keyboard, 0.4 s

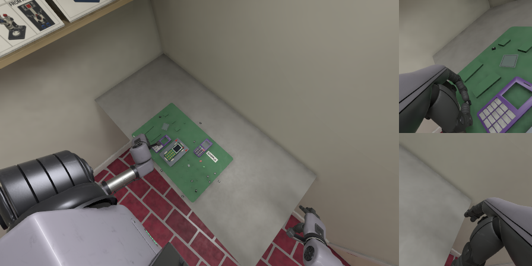R 416 758 -90, 0 100 0, 70 0 71, 96, tips 15 -12 123, 26 105 124, 5 106 125, -16 106 122, -40 102 103. L -293 847 279, 4 100 3, 57 0 -82, 0, tips 15 -37 109, 22 -54 110, 5 -43 68, -11 -40 60, -27 -38 55. Base. Head 45 68. Camera 889, 0 92 38, 100 0 0

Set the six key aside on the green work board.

L> a14 f29 middle 0 0 -2 ring 0 -1 -1 little 0 -1 -2
